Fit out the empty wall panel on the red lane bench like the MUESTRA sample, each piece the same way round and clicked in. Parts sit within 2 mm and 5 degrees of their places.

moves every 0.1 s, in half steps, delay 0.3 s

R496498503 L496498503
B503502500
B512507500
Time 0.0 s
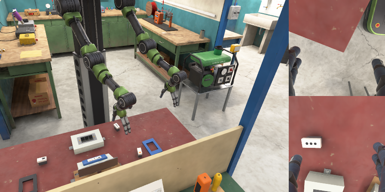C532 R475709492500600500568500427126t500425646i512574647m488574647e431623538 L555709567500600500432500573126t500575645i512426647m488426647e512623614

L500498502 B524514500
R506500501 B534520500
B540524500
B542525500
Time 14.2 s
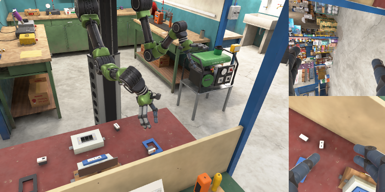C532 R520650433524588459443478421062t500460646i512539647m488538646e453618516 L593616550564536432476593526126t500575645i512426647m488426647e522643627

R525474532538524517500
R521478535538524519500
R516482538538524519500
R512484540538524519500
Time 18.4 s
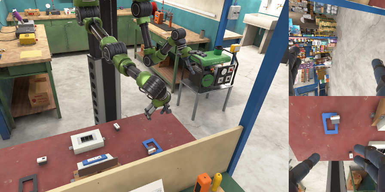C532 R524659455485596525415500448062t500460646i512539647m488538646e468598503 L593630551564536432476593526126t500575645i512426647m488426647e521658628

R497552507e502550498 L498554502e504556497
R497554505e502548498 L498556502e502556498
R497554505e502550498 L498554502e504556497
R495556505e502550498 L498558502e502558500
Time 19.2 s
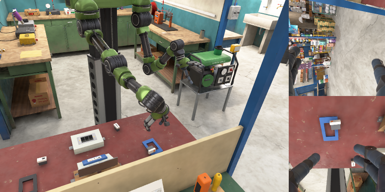C532 R524677455485596525415500448062t500460646i512539647m488538646e468616503 L593648551564536432476593526126t500575645i512426647m488426647e521676628

R497554507e502548498 L500556502e502556500
R497552505e502548498 L498554502e502556498
R497552505e502550498 L498554502e502556498
R497556505e502550498 L498556502e502558498
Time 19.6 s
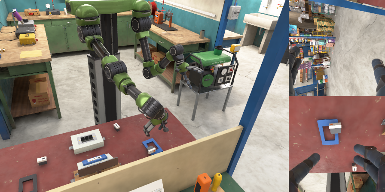C532 R524686455485596525415500448062t500460646i512539647m488538646e468625503 L593657551564536432476593526126t500575645i512426647m488426647e521685628

R497556505e502552498 L498558502e502558500
R497558507e502552498 L498558502e502558500
R497554505e502552500 L498556502e502558498
R497554505e502552500 L498556502e502558498
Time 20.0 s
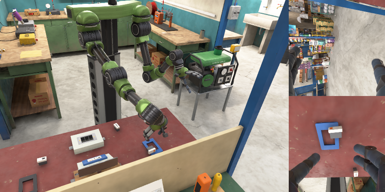C532 R524695455485596525415500448062t500460646i512539647m488538646e468634503 L593666551564536432476593526126t500575645i512426647m488426647e521693628

R497554505e502554498 L498556502e504558497
R497550505e502556500 L498552502e505558495
R497542505e500556500 L498544502e509552492
R497532507e500542500 L500532502e507540493
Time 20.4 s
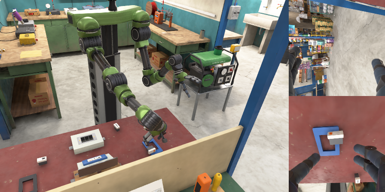C532 R524705455485596525415500448062t500460646i512539647m488538646e468643503 L593676551564536432476593526126t500575645i512426647m488426647e521703628

Re502524500 L500520502e505524495
R497508505
L498504502
hold
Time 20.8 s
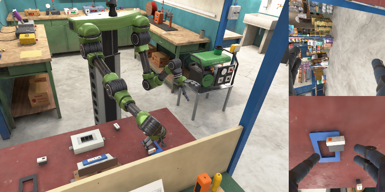C532 R524711455485596525415500448062t500460646i512539647m488538646e468651503 L593682551564536432476593526126t500575645i512426647m488426647e522710627

hold
R497502505
R498520509
R498538513
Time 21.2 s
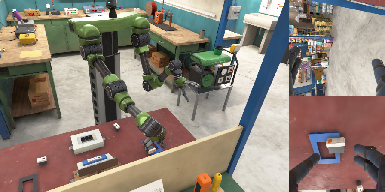C532 R524711455484596525415500448062t500460646i512539647m488538646e468651503 L593682551564536432476593526126t500575645i512426647m488426647e522710627

R495550517t500504500i500497500m500497500
R493552518t500502500i500498500m500499500
R491544516t500506499i500496500m500496500
R491534514t500499500i500499500m500500501
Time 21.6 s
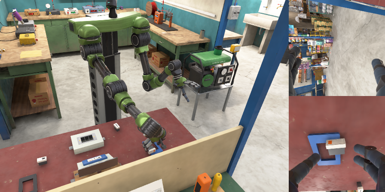C532 R524716456484596525415500448061t500461646i512538647m488538646e468652504 L593683551564536432476593526126t500575645i512426647m488426647e522710627

R492522512t500499500
R495510507i500501500m500501500
hold
Rt500504500i500496500m500495500
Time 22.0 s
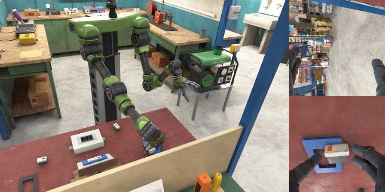C532 R523722457484596525415500448057t500463645i512536647m488537647e468657505 L593683551564536432476593526126t500575645i512426647m488426647e522710627

Rt500508500i500493500m500493500
R497498505t500509499i500493499m500493499
Rt500502500i500497500m500497500
Rt500504500i500495500m500495500
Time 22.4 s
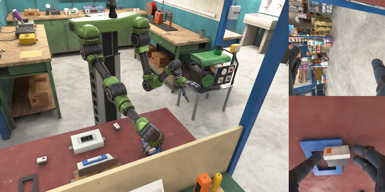C532 R523723457484596525415500447054t500464645i512535647m488535647e468657505 L593683551564536432476593526126t500575645i512426647m488426647e522710627

Rt500510498i500492499m500492499
Rt500524492i500482495m500482495
Rt500531487i500475492m500477492
R497496505t500525490i500478493m500480494
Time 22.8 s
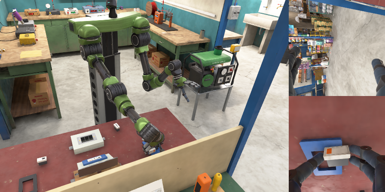C532 R523723457484596525415500448041t500471645i512529647m488528647e468657505 L593683551564536432476593526126t500575645i512426647m488426647e522710627

R497488505t500523492m500481494
R497476505t500521493i500479494m500482495
R497462505t500519494i500481495m500483495
R497452505t500518495m500484496
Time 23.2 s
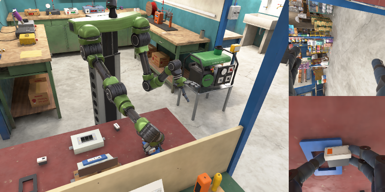C532 R523723457484596525415500448038t500474644i512529646m488527646e468657505 L593683551564536432476593526126t500575645i512426647m488426647e522710627

R497450505i500482495m500485496
R497454505t500517495
R497468505i500483496m500486496
Ri500484496
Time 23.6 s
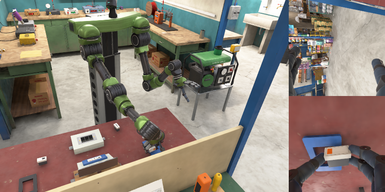C532 R523717457485596525415500448038t500473644i512529646m488527646e467659506 L593683551564536432476593526126t500575645i512426647m488426647e522710627

hold
Rt500516496m500487497
hold
hold
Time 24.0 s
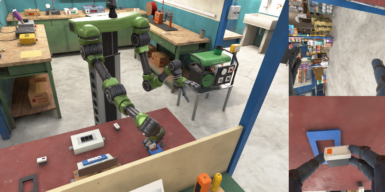C532 R523713458485596525415500448038t500473644i512529646m488527646e467660506 L593683551564536432476593526126t500575645i512426647m488426647e522710627

R507488496493498493500
R518480490483498487500
R532476486474498481500
R540476486464500474500
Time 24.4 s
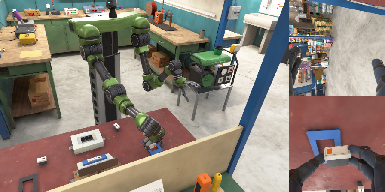C532 R523713457485596524415500447038t500473645i512529646m488527646e467660506 L593683551564536432476593526126t500575645i512426647m488426647e522710627

R547480489462500471500
R551482492459500469500
R553484498459498469500
R553486500459498467500
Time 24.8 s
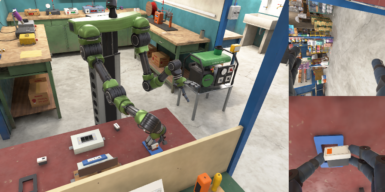C532 R528710455494599511415501447038t500473645i512529646m488527646e466668510 L593683551564536432476593526126t500575645i512426647m488426647e522710627

R554488504457500468500
R552488506459500467500
R551486510459500467500t500515496i500485496m500488497
R549484511459500467500
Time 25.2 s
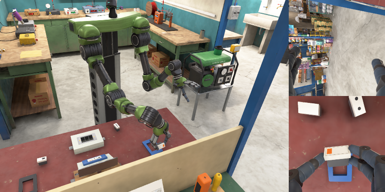C532 R538708453513598487416504446038t500473645i512529646m488527646e465677517 L593683551564536432476593526126t500575645i512426647m488426647e522710627

R547484513457500468500
R544482516457502468500
R540482518457502468500
R537482521457502468500
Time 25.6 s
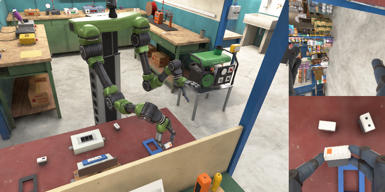C532 R545706454527591468417506445038t500472645i512529646m488527646e463687525 L593683551564536432476593526126t500575645i512426647m488426647e522710627

R533484524457504470500
R528486529455504470500
R523492534456504472500
R518502539454506474500
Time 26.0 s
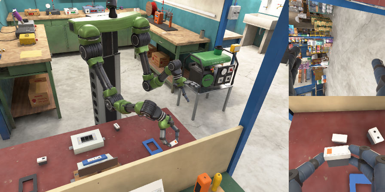C532 R553703456542573447417507444038t500472645i512529646m488527646e459695534 L593683551564536432476593526126t500575645i512426647m488426647e522710627

R511528545455506478500
R504552550458506482500
R495570546467506490500 L498498500
R491574535481504498500
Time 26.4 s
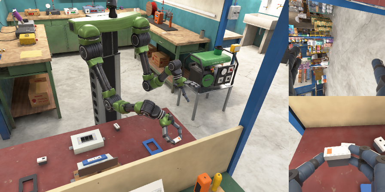C532 R556702460549555432417506445038t500472645i512529646m488527646e454703545 L593683551564536432476593526126t500575645i512426647m488426647e522710627

R492564522
R494546511496502501500
R497526505
hold
